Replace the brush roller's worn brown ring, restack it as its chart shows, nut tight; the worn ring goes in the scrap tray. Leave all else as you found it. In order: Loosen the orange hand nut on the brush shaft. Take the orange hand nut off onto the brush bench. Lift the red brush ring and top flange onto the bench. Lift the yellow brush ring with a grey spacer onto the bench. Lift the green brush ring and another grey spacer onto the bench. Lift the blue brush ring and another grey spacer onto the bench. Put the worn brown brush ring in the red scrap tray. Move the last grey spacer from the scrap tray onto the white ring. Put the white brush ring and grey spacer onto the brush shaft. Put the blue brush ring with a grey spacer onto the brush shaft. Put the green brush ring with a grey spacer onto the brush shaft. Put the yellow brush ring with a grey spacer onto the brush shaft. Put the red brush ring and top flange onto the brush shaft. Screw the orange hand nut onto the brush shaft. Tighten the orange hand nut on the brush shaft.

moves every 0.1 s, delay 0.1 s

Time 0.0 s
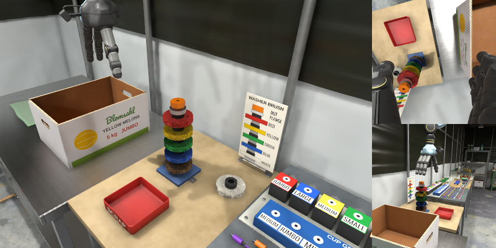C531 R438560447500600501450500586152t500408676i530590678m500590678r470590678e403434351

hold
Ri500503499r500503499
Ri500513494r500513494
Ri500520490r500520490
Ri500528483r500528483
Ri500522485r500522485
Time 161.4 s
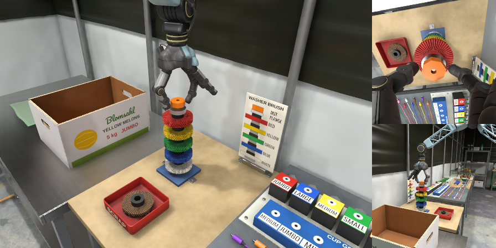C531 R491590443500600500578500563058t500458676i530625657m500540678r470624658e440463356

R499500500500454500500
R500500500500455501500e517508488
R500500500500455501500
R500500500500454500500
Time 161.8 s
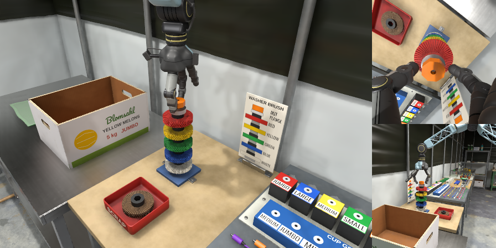C531 R490590443500600500510500599058t500458676i530625657m500540678r470625656e448466350

R499500500500454500500
R499500500500455500500
R500500499500455500500e515511489
R499500500500456501500
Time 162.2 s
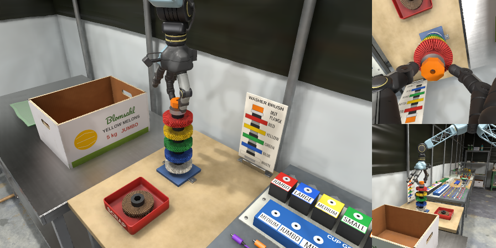C531 R490590443501600500451500587058t500458676i530625657m500540678r470625656e452468346

R500500499499456500500
R500500500500456500500
R499500500500456500500
R501500499500457500500e513512490
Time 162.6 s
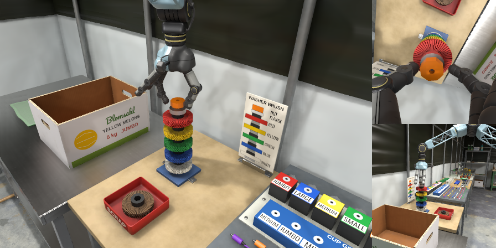C531 R490590443500600500407500537058t500458676i530625657m500540678r470625656e458473342

R500500499500457500500
R500500500500456501500
R500500500499456501500e512515492
R500501499499457500500e515519490
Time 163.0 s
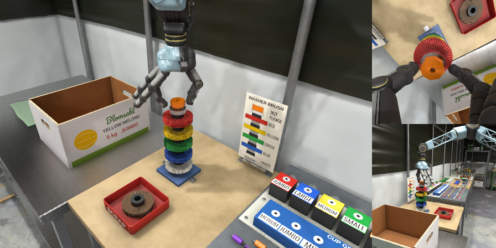C531 R490590443500600500404500471058t500458676i530625657m500540678r470625656e463478338

R500501499500457500500
R500500500500458500500t500502500m500498500e513520490
R500499500500458500500t500506500m500494500
R501500500500458500500t500509500m500491500
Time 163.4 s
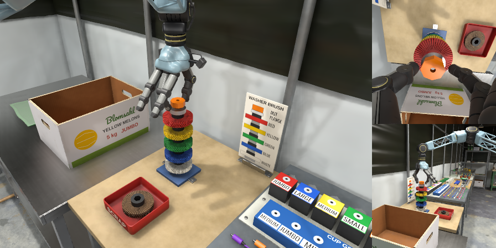C531 R490590443500600500441500419057t500458676i530625657m500539678r470625656e469486334

R500500500500468500500t500511500m500489500
R499500500500485500500t500503499m500497499r500499501
Rt500508498i500498502m500489497r500496504
Rt500513496i500494505m500480494r500493506
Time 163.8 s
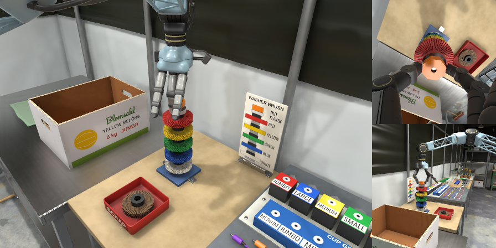C531 R490590443501600500476500403042t500466676i530625657m500531678r470625657e471490332

Rt500518495i500491507m500474491r500493506
R500500500500510500500i500492507r500492506e501501500
R500500500500527500500t500518495i500492506m500474491r500492506
R499499500500538500500i500492506r500492506
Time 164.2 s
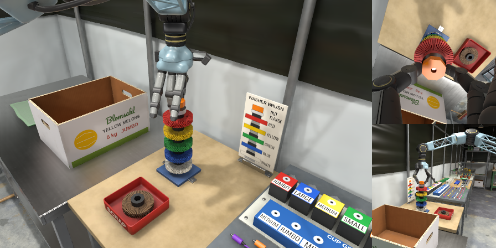C531 R490590443500600500464500407038t500467676i530616664m500529677r470616664e472490332

R499500500500542500500i500492505r500492505
R499500500500542500500i500492505r500492505e480472513
R499500499500543500500i500493504r500492505e474466517
R499499499500543500500i500493504r500492505
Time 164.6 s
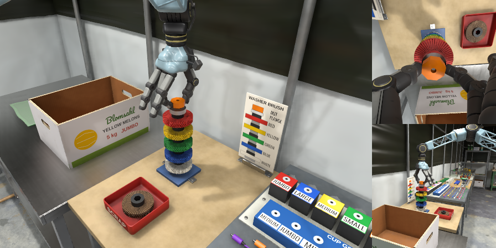C531 R490590443500600500412500453038t500467676i530605671m500528677r470606671e464479338

R499499499500544500500
R499500499500544500500i500495502
R499500499500544500500
R499500499500544500500i500496501r500499500
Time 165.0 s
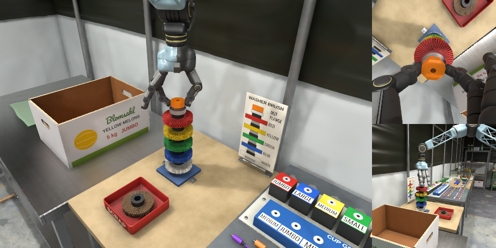C531 R490590443500600500400500510038t500467676i530599674m500528677r470600675e459474341

R499499499500544500500i500496502
R498500499500544500500e488491509
R498500499500545500500r500497501
R498499499500545500500
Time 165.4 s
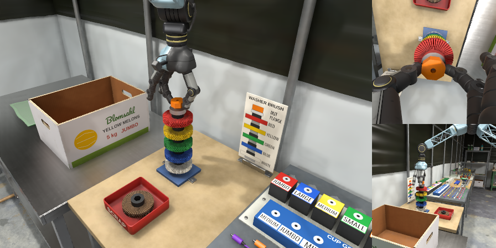C531 R491590443500600501435500576038t500467676i530595676m500528677r470598675e452469347

R498500499500545500500
R498500499500546500500t500519494r500498501
R498499500500546500500e487493511
R498499500500546500500
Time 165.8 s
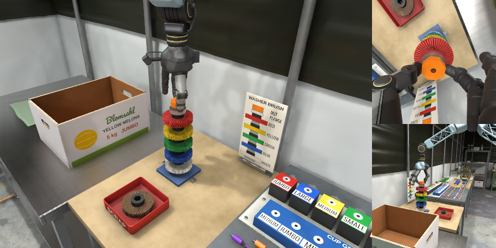C531 R491590443500600500490500600038t500467676i530595676m500528677r470596676e447466350

R498499500500546500500
R498499500500545500500
R498499500500545500500
R498499500500546500500
